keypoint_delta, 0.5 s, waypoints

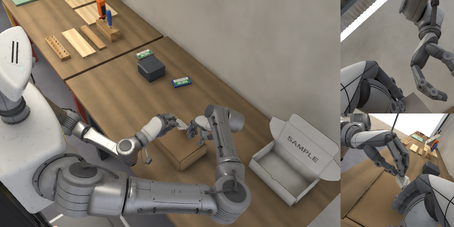R 134 1030 712, -13 99 -9, -63 -1 78, 29, tips 15 28 134, 25 74 135, 6 74 135, -12 74 131. L 42 1000 766, 66 50 56, -38 86 -33, 0, tips 18 -45 134, 25 -56 136, 6 -58 135, -11 -50 130. Base. Camera 1176, 2 77 64, 100 -3 0

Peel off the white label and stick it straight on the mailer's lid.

R480510534504499494499500501t500500500i500500500m500500500r500500500 L487546490t494484494i498512495m500506497r500499500 B500500500
